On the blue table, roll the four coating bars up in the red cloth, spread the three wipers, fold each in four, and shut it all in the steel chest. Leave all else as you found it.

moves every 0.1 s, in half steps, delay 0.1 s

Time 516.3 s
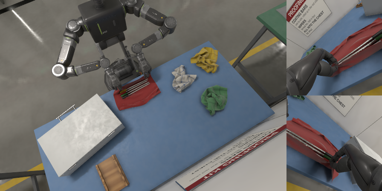C567 R443779382508599487547485413000t515541624i524547624m505547625r490542559l478541553e350732395 L491779406508599487454515587000t516457623i524446625m506448624r490458559l478460553e538730484

R512500476518500510500t502521491m500490494l501500499 L512500476518500510500t502480491i498511495m499509495e495484485
R511502478516500509500t502521491i494490496r500500499 L513502479516500509500t502479490r500499499l501500499e493484483
R510504479516500509500t502522490m498488493r499501499l500501499 L513504479516500509500t502478490i497512495
R513504479516500509500t502523489i494488494m497487492r499501499l500501499 L513504479516500509500t502477489m499510495r500500499l500500499
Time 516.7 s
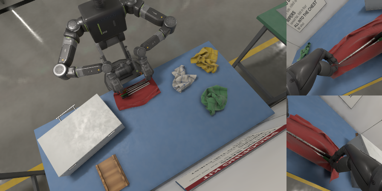C567 R446780377500600500547500412000t516542623i525547625m507548625r490542558l479541553e355731393 L494780402500600500453500588000t516456623i524446625m506448624r490457558l478459552e536728481

R513506479516500509500t502524488i495486493r500501499 L514506478516500509500t503476488i497513494m499510494r500500499
R511508478516500509500r500500499l500500499e531492495 L512508476516500509500
R512508476516500509500r500500499e531490495 L512510476516500509500i497513495r500499499
R512510476516500509500 L514510478516500509500l500499499
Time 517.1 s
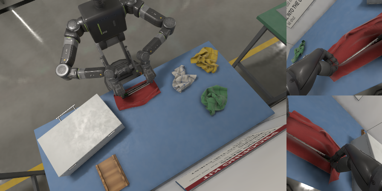C567 R448782372494599512547514413000t515542623i523548625m506548625r490543557l478542551e360729392 L496782397494599513454486587000t517456623i526446625m503451623r490457557l478459552e534727477

R511510478516500509500i496485493 L514510478516500509500m502508496
R511510481515500507500 L513510479516500509500
R510510482513500506500 L510512482513500509500
R507512485512500508500m498487492 L507512485512500508500m499509495
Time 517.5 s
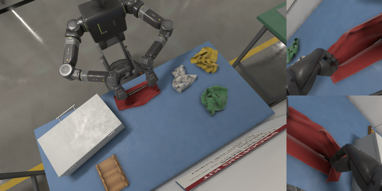C567 R450784368488596524546527415000t516542623i523548625m506548625r490543556l478542551e367729392 L499784393488596524455473585000t517456623i525446625m507450623r490457556l478458551e530728472

R508512488510500506500 L506510487510500506500
R504506493507500504500 L504506493
hold
R499498502
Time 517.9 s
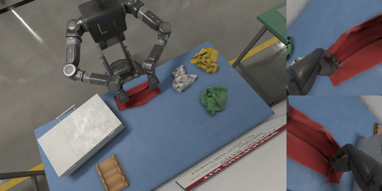C567 R452787366484594530545534417000t516542623i524548625m507548625r490543556l478542551e371730392 L500787390484594530456466583000t517456623i525446625m506450623r490457556l478458551e528729470

hold
hold
hold
hold
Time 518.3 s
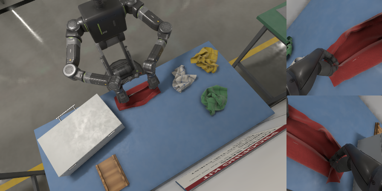C567 R452787366485594530545534417000t516542623i524548625m507548625r490543556l478542551e371730392 L500787390484594530456466583000t517456623i525446625m506450623r490457556l478458551e528728470

R499498504 L499496502
hold
L497496503
hold
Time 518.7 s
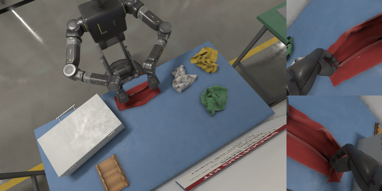C567 R452787366485594530545534417000t516542623i524548625m507548625r490543556l478542551e371730392 L500786390484594530456466583000t517456623i525446625m506450623r490457556l478458551e528728470

hold
hold
hold
hold
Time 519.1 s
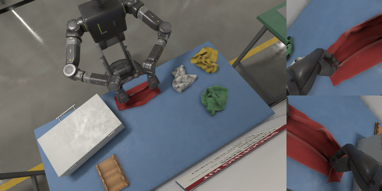C567 R452787366485594530545534417000t516542623i524548625m507548625r490543556l478542551e371730392 L499786390484594530456466583000t517456623i525446625m506450623r490457556l478458551e528728470

hold
hold
hold
hold
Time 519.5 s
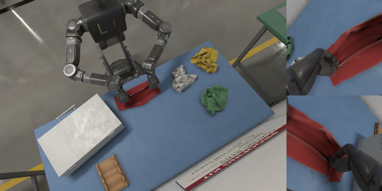C567 R452787366485594530545534417000t516542623i524548625m507548625r490543556l478542551e371730392 L499786390484594530456466583000t517456623i525446625m506450623r490457556l478458551e528728470

hold
hold
hold
hold
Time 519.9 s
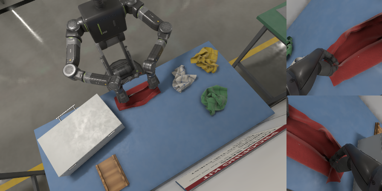C567 R452787366484594530545534417000t516542623i524548625m507548625r490543556l478542551e371730392 L499786390484594530456466583000t517456623i525446625m506450623r490457556l478458551e528728470

hold
hold
hold
hold
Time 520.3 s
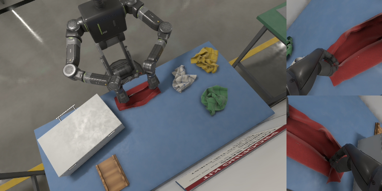C567 R452787366485594530545534417000t516542623i524548625m507548625r490543556l478542551e371730392 L499786390484594530456466583000t517456623i525446625m506450623r490457556l478458551e528728470

hold
hold
hold
hold
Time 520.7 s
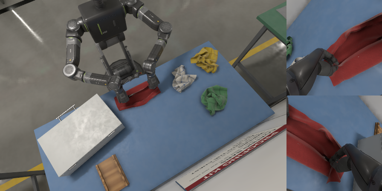C567 R452787366485594530545534417000t516542623i524548625m507548625r490543556l478542551e371730392 L499786390484594530456466583000t517456623i525446625m506450623r490457556l478458551e528728470

hold
hold
hold
hold
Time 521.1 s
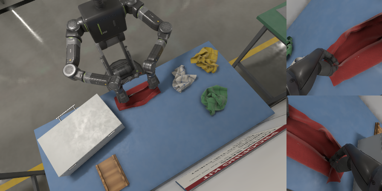C567 R452787366484594530545534417000t516542623i524548625m507548625r490543556l478542551e371730392 L499786390484594530456466583000t517456623i525446625m506450623r490457556l478458551e528728470

hold
hold
hold
hold
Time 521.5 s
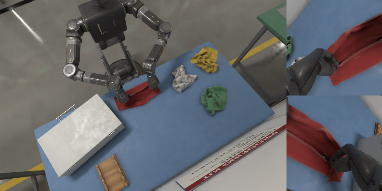C567 R452787366485594530545534417000t516542623i524548625m507548625r490543556l478542551e371730392 L499786390484594530456466583000t517456623i525446625m506450623r490457556l478458551e528728470

hold
hold
hold
hold
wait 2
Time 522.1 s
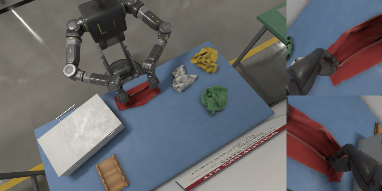C567 R452787366485594530545534417000t516542623i524549625m507548625r490543556l478542551e371730392 L499786390484594530456466583000t517456623i525446625m506450623r490457556l478458551e528728470

hold
hold
hold
hold
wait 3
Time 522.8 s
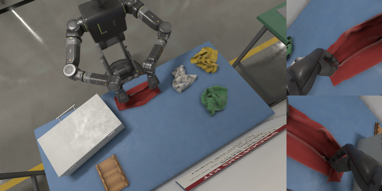C567 R452787366485594530545534417000t516542623i524549625m507548625r490543556l478542551e371730392 L499786390484594530456466583000t517456623i525446625m506450623r490457556l478458551e528728470

hold
hold
hold
hold
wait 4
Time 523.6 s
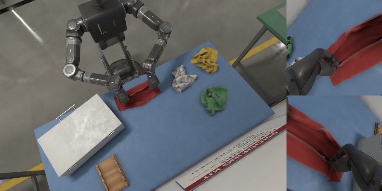C567 R452787366485594530545534417000t516542623i524549625m507548625r490543556l478542551e371730392 L499786390484594530456466583000t517456623i525446625m506450623r490457556l478458551e528728470

hold
hold
hold
hold
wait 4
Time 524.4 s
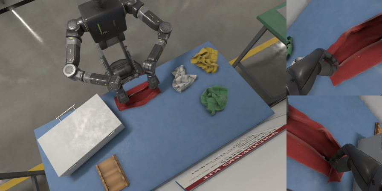C567 R452787366484594530545534417000t516543623i524549625m507548625r490543556l478542551e371730392 L499786390484594530456466583000t517456623i525446625m506450623r490457556l478458551e528728470

hold
hold
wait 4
R500498500498492499500 L500498500
R501498498498482499500
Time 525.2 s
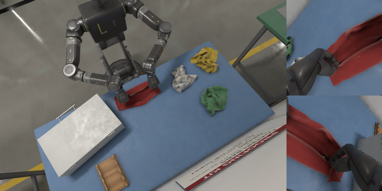C567 R452787366484594530545534417000t516543623i524549625m507548625r490543556l478542551e370730392 L499786390484594530456466583000t517456623i525446625m506450623r490457556l478458551e528728470

R503498497498478499500 L501500498
R503498497497478497500
R503500497496476499500 L501500498
R501500498496476499500t502523489 Lt501477489
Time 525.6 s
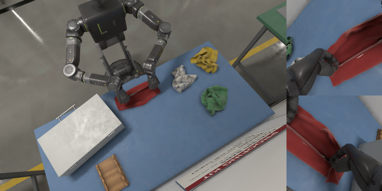C567 R452787365481595526558532425000t516543623i524549625m507548625r490543556l478542551e370730392 L500787390484594530456466583000t517456623i525446625m506450623r490457556l478458551e527729470

R500498497495482496500t501516493i497492496m499494495r500499502l501500501 L501498498498500499500t500485493i496508496m499504497r500501502l501501502
R498498496494486492500t499500499i500506501m499506499r500497504l501498505 L501498498497500497500t498501499i498498499m500494500r500501503l500501503
R497498497494486492500t499489501i501511501m500514500r500498508 L501498498495500496500t498513501i499492500m500488502r500502508l501502507
R497498497492486493500t498486502i500513500m499515500r500499507l501498506 L501498498493500496500t497516502i500492500m500487502r500502507l500501504
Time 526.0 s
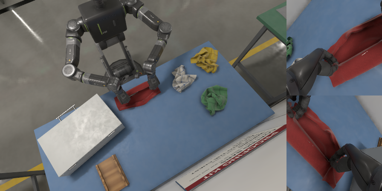C567 R452787364481596520568527432000t516543622i524553626m506551624r490541559l479540554e367731392 L500787389485595529456468584000t517456622i524443625m506447623r490458559l478459553e527729470

R497498497492488493500t499487502i499511499m500512501l500499504 L504498498493500496500
R497498497492490493500t500497501i500503499m500502500r500500502l500500502 L503500500494500498500t500504500i500498500m500498500r500500502l500500502
R494498495492498491500t500496500i500504500m500503500r500500501l500500501 L501500498493500496500t500505500i500496500m500496500r500500502
R491498492491506489500t500496500i500504500m500503500e475500502 L501500498493500496500l501501503
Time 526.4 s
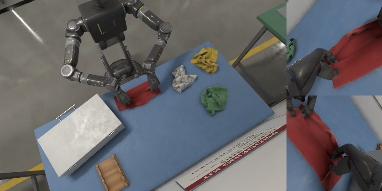C567 R452787363484598513574521436018t515530625i524563625m506564625r490540565l479539559e364732392 L501787388487596524455473585018t515470624i524437625m506436625r490459565l478460558e528729471

R489500491489512488500t500496500i500504500e472500502 L501498498491500495500l501501501
R488498492488512487500 L500498500491500495500e505496504
R488500492489512488500 L503500500491500495500
R487498491488514490500 L501498498491500495500
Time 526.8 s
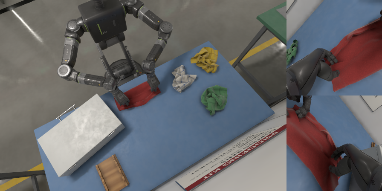C567 R450787360494600507570509430026t515526624i524568625m506567625r490540566l479539559e358732393 L501787387491598519454479586026t514474624i524433625m506433625r490460566l479461559e529729472

R487500491486514488500 L501498498491500495500
R485498490485514487500 L501498498490500496500
R488498490485514487500 L503498500488500495500
R489496488486514488500 L504496498490500494500
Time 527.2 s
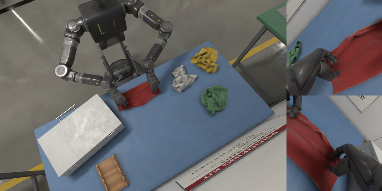C567 R447788357503600497563496423026t515526624i524568625m506567625r490540566l479539559e352735395 L502787386494599512454487588026t514474624i524433625m506433625r490460566l479461559e530729473

R491496487487514491500 L504494498490500494500
R493496486490512494500 L501492498490500494500
R499496486491510495500 L502490501488500495500
R502492489494508495500t500498500i500502500m500502500 L503486500488500495500t501503500i500497500m500497500
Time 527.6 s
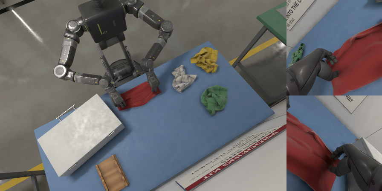C567 R446787354508599489555486418026t515526624i524568625m506567625r490540566l479539559e350737395 L502787385498600504453495588026t514474624i524433625m506433625r490460566l479461559e532730475

R504488495497508497500t500493500i500507500m500507500 L504482501491500495500t501507500i500493500m500493500
R506482500502506501500 L504480501493500496500t500506500
R509476505505504504500 L504480501494500498500
R509474505505504504500 L504480501494500498500
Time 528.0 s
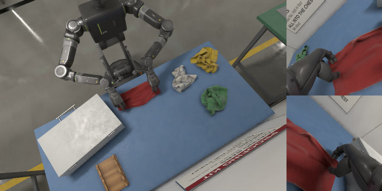C567 R447785352509599487551485415038t515520624i524574625m506574625r490540566l479539559e352736395 L503783385501600498453502588038t515480624i524427625m506426625r490460566l479461559e533729476

R509472508505506504500 L503478500495500496500
R509474508505506504500 L504476501495500496500
R509474508506504502500 L504476501494500498500e504486501
R509474508506504502500 L504480501494500498500
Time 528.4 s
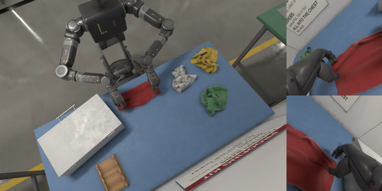C567 R449780354506599491548489413040t515520624i524574625m506574625r490540566l479539559e356734394 L504779384504600495453506588039t515480624i524426625m506426625r490460566l479461559e534727477

L502488501
R502492504
hold
L499496502
hold
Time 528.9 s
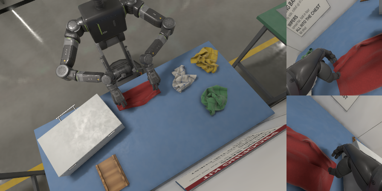C567 R450778354505600493547491412040t515520624i524575625m506574625r490540566l479539559e357733393 L505777384504600493454509588039t515480624i524426625m506426625r490460566l479461559e534726477

hold
R523502510488500495500t500504500i500498500m500497500e514504499 L516500509t500497500i500502500m500502500
R547508516479500490500t500505500i500496500m500495500 L534500516t500496500i500501500m500501500
R561512524475500486500i500496500 L544500519500498500500t501488498i499505499m500505499r500500498l500500499
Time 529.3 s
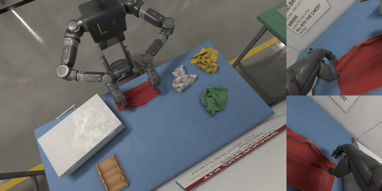C567 R454778355508599486547484413035t515522624i524573625m506572625r490540566l479539559e359734393 L508778385505600493453509588036t515478624i524427625m506427625r490460566l479461559e536726479

R561510524475502486500t500503499i500499500m500499499 L545500518t500499500i499500500m501500500r499500500l500500501
R560510523474500488500t501509498i499497499m500496498r500500498l500501499 L542502518t500493499i499504500m500504499r500500499l500500499
R558512521474500488500t500501500i500499500m500499500r500500501l500500501 L541502517t499504501i500500501m500501501r500500501l500500501
R555516516472500486500t500503500i500498500m500497500r500500499l500500499e545532512 L538502514t500498500i500501500m500502500r500500499l501500500
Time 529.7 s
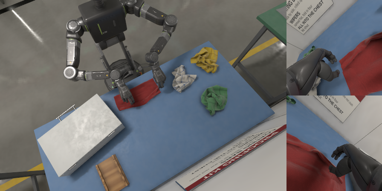C567 R467781359516593468544464418025t516529623i523569625m506568624r490540565l478539559e368741395 L517778389504600493453509588027t515472624i523430625m506430625r490460566l479461559e539726485

R555518513472500484500t500506499i500496500m500496500r500500497l501500497e545534515 L535504512t500505501i501499500m500499501r500500501l500500501
R553520509470500482500t500496501i500500501m500502501r500500501l501500500e545538518 L532506512
R550520509471500485500r500500502 L529508512
R536514504478500489500i500502500r500500502l500500502 L520506507
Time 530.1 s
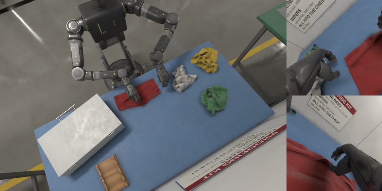C567 R479785360526583451539444427027t515527624i524569626m506568625r490540566l479539559e377749398 L524780391504600493453508588032t515476625i524430625m506430626r490460567l479461560e541727489

R520506499485500493500m500501500 L509504502
R508504491490500494500 L501502498
R506504490491500495500 L500502500
R506504490 L500502500
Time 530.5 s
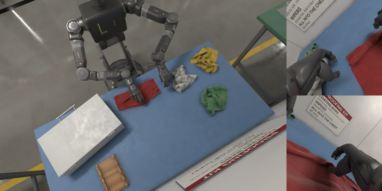C567 R482786359530577444536436432030t515524625i523569625m506569625r490540566l479539559e380752400 L525781391504600493453509588032t515477625i524430625m506430626r490460567l479461560e541727490

R506500490 L500502500
R506496487 L498502499
R506496487 L497502500
R503498487 L497502500
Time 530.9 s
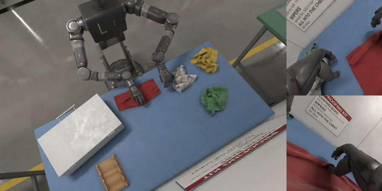C567 R484787356530577443536436432030t515524625i523569625m506569625r490540566l479539559e382752400 L526782391504600493453509588032t515477625i524430625m506430626r490460567l479461560e541728490

R502498489 L499502502
R501498493
L499498502
hold
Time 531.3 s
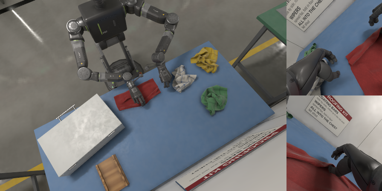C567 R485787354530577443536436432030t515524625i523569625m506569625r490540566l479539559e382752400 L526782391504600493453509588032t515477625i524430625m506430626r490460567l479461560e541728490

hold
hold
hold
L496496499
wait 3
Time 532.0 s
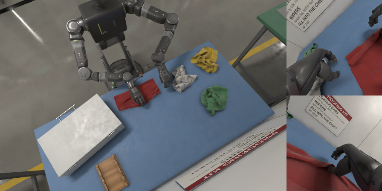C567 R485787354530577443536436432030t515524625i523569625m506569625r490540566l479539559e382752400 L525782390504600493453509588032t515477625i524430625m506430626r490460567l479461560e541728489

R494496498 L493498499
R490496494 L487500497
R485498490 L484502494
R484498491 L484500494
R481498494 L484500494e495496488
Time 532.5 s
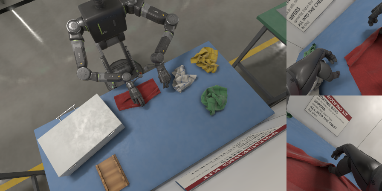C567 R483787353530577443536436432030t515524625i523569625m506569625r490540566l479539559e380752400 L523783389504600493453509588032t515477625i524430625m506430626r490460567l479461560e540728488

R480496496 L482500493502500501500
R477498496e481494494 L481500491
R479498497e481492494 L479498490502500501500
R479498497 L482498490
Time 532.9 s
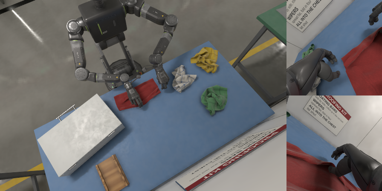C567 R479787352530577443536436432030t515524625i523569625m506569625r490540566l479539559e376751399 L520783388504600494453507588032t515477625i524430625m506430626r490460567l479461560e538728485

R476498498 L481498491502500501500
R476496498 L481500491
R474498496 L481500491
R476498498 L479500490
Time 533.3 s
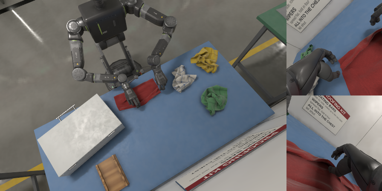C567 R474786351530577443536436432030t515524625i523569625m506569625r490540566l479539559e372751398 L516784386503600495453506588032t515477625i524430625m506430626r490460567l479461560e537729482

R476498498 L481500491502500501500
R476498498 L482502493
R476498498 L482504493502500501500
R476498498 L484506494503500500500
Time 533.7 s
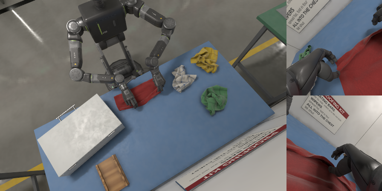C567 R469787350530577443536436432030t515524625i523569625m506569625r490540566l479539559e367750398 L513784383502600495453505588032t515477625i524430625m506430626r490460567l479461560e535729479

R476496500e479492497 L487506494
R476498500e479492497 L490508496502500501500
R477498499e480494499 L493510499
R479498500 L497512500
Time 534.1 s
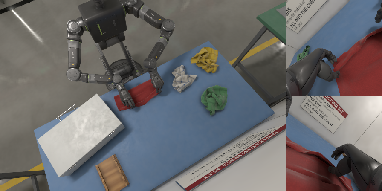C567 R465787349530577443536436432030t515524625i523569625m506569625r490540566l479539559e363749398 L510786382502600497453503588032t515477625i524430625m506430626r490460567l479461560e533730477

R480496501 L497512500
R486496501
R494498500 L499500502
hold
